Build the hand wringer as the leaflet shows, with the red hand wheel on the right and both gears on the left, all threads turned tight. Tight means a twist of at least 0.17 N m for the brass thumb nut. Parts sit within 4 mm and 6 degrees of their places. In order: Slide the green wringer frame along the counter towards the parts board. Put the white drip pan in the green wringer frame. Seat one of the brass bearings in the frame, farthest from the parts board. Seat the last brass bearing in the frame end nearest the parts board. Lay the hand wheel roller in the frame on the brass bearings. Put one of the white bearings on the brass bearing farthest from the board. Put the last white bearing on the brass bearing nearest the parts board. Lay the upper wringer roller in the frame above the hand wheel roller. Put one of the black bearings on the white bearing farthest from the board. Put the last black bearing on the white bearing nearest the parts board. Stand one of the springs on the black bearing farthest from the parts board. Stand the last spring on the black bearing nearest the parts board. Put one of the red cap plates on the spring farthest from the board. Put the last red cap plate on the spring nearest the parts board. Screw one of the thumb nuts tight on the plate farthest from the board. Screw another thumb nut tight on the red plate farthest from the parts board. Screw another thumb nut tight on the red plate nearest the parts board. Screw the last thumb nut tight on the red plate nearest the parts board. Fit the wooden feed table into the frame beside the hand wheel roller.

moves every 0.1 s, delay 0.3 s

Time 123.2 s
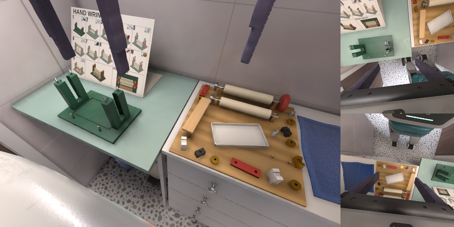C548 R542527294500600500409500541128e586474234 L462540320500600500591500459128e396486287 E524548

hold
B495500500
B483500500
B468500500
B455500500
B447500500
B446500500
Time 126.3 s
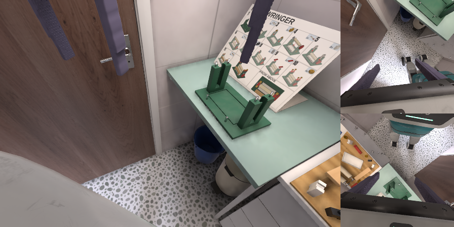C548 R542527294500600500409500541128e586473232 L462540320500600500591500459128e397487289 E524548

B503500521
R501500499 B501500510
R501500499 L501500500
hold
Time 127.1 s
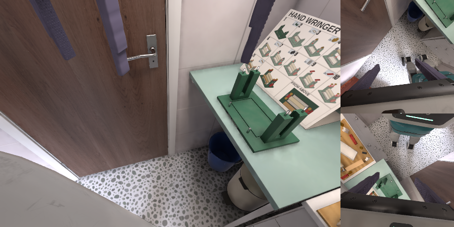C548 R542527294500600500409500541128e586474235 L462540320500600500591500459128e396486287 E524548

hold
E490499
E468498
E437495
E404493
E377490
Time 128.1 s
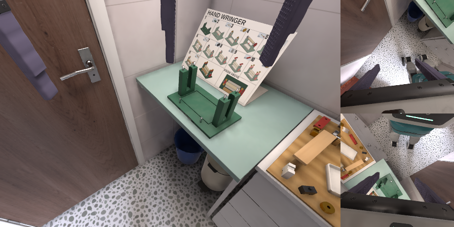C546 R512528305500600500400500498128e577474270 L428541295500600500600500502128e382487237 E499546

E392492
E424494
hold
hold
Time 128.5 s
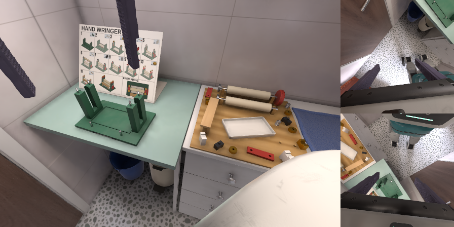C543 R466528297500600500420500441128e539475306 L404542240500600500580500560128e400488166 E464543

hold
hold
hold
hold
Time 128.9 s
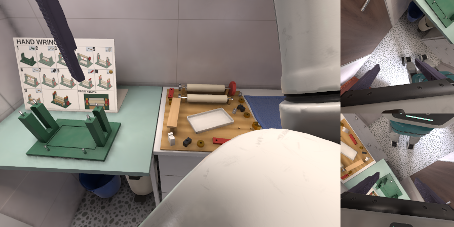C542 R453529289500600500433500426128e524475312 L403542221500600500567500574128e414488148 E453542

hold
R498505505500503500460
R496511511500507500460
R494518519500512500460
R493524525500515500460
R491528529500517500460
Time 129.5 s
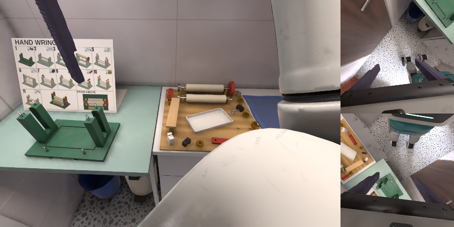C542 R452530290500600500431500428128e523476313 L403542221500600500567500574128e415488148 E452542

R490529530500518500460e497508509
R490529531500519500460e497507507
R491529530500519500473
R491529530500519500500
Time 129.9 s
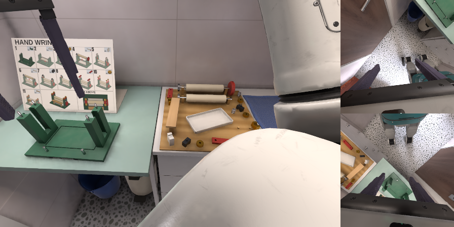C542 R449541301500600500416500446078e522479317 L403542221500600500567500574128e415488147 E452542

R490529531501519501500
R490529531501519501500
R490528530501518500500
R490527529500517500500e490519512
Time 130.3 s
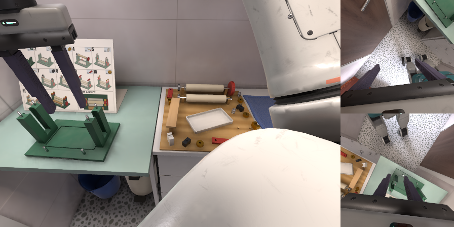C542 R445554315500600499404500472048e520483321 L403542221500600500567500574128e415488147 E452542

R492525526500515500500e492519513
R495520518500511501500e496516511
R497514510501506501500e499513509
R498507504e499508506
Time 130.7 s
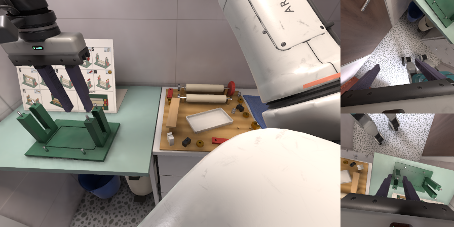C542 R441566327501600499400501499040e515490325 L403542221500600500567500574128e415488147 E452542

R499502501500501500500
hold
hold
hold
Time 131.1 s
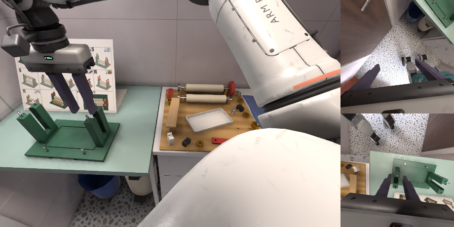C542 R439571331500600500400500507040e514496329 L403542221500600500567500574128e415488147 E452542

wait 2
R500507499
R501514499
R501523500500499500500
R500530500
R500535500
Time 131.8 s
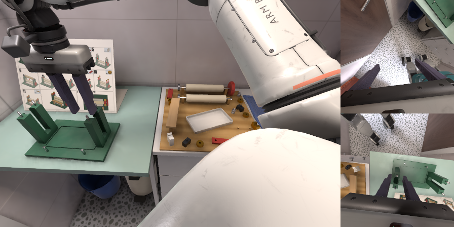C542 R439572331500600500400500507040e514496329 L403542221500600500567500574128e415488147 E452542

R500537500
R500536500
R500533500e496519508
R500525500e498515506
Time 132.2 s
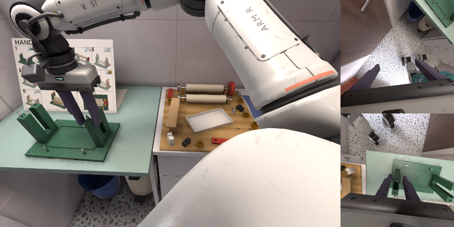C542 R439585331500600500400500506040e513501332 L403542221500600500567500574128e415488147 E452542

R500517500e498509503
R499508500e499504501
hold
R500500500
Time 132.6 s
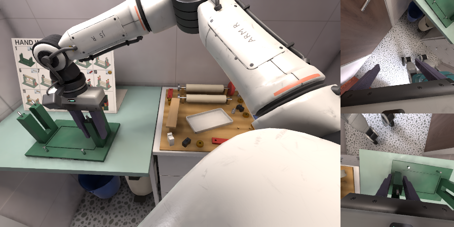C542 R440599331500600499400500506040e511508335 L403542221500600500567500574128e415488147 E452542

R500500500501500500469
hold
R500500500500500500500
hold
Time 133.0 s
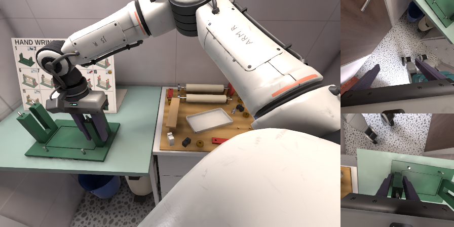C542 R439601331500600500400500506040e511509335 L403542221500600500567500574128e415488147 E452542

hold
hold
hold
hold
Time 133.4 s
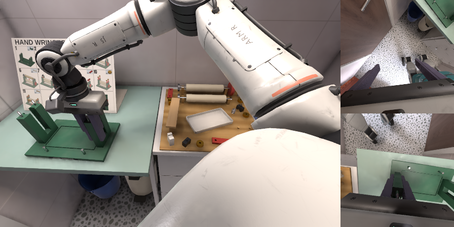C542 R439601331500600500400500507024e510509335 L403542221500600500567500574128e415488147 E452542

R505500499
R511500498
R520500497
R529500496
R537500496e532500513
R541500496e536502514 L503499500
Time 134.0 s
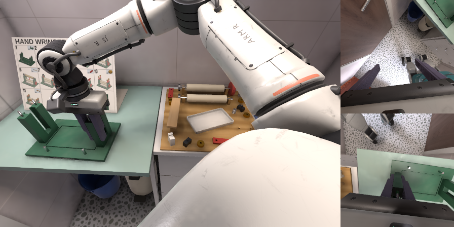C542 R441601331500600500400500507024e512509335 L404542221500600500567500574128e416488147 E452542

R542500496e537500511
R540500495
R542500494
R541500495e538508510 L503498499
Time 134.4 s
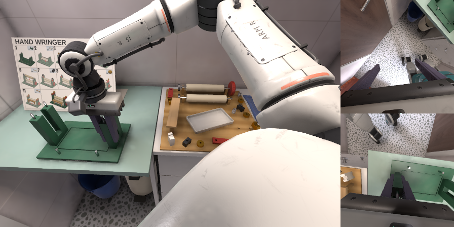C542 R453601329500600500400500505024e522508339 L404542221500600500567500574128e415488147 E452542

R536500496e536510509
R533500496
R526500497
R520500497
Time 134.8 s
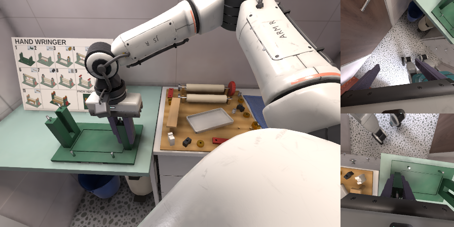C542 R466601328500600500400500504024e535509342 L404542221500600500567500574128e415488147 E452542

hold
R511500498
hold
hold
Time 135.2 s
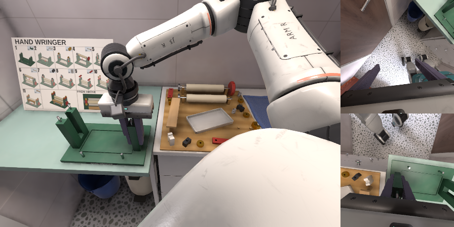C542 R473601327500600501400500505024e542510344 L404542221500600500567500574128e415488147 E452542

R504500499499501500500
R500500500499500500516
hold
hold
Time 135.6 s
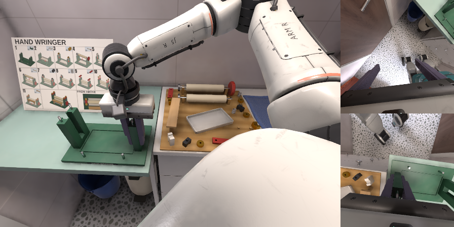C542 R473601327500600501400500504024e543510344 L404542221500600500567500574128e415488147 E452542

hold
R500500500
hold
hold
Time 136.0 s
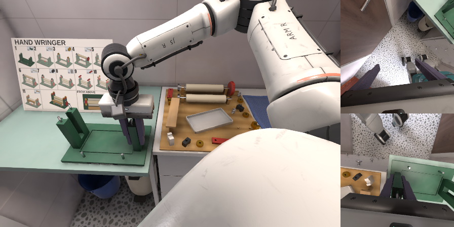C542 R472601327500600501400500504038e542511344 L403542221500600500567500574128e415488147 E452542

hold
hold
R500491500
R500480500
R500466500
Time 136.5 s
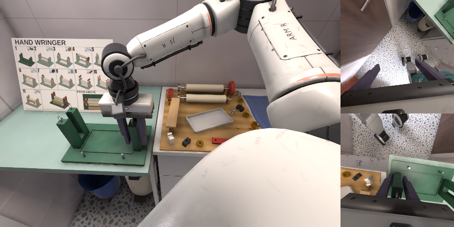C542 R472601327500600500400500504039e542511344 L403542221500600500567500574128e415488147 E452542

R500455500e508483493
R500449500e507480491
R501448500e506482491
R505451502500502500500e508485492
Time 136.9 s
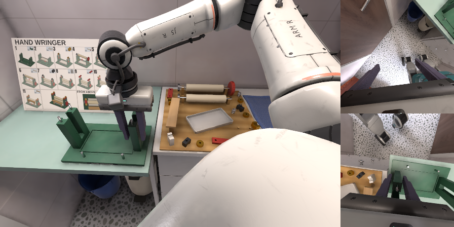C542 R472592327500600500400500504039e544508343 L403542221500600500567500574128e415488147 E452542

R510458505500505500540e512488493
R518474510500509500540
R525491514500513499540
R533509517500516499540
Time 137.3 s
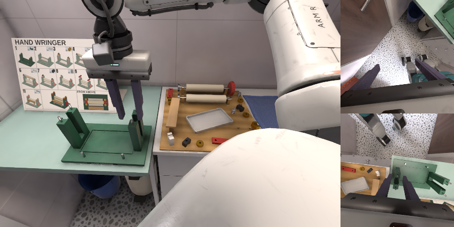C542 R473570328499600500400500506039e548501339 L404542221500600500567500574128e415488147 E452542

R537521519500518500540
R539526520500519500539
R539526520500519499500
R538526520500519499500
